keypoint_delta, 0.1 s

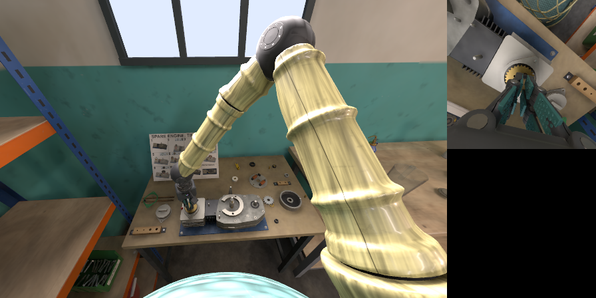R -167 648 408, -4 100 6, -92 -1 -38, 7. Camera 1576, 0 61 79, 100 0 0

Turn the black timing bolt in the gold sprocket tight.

R505500500505500490515501515
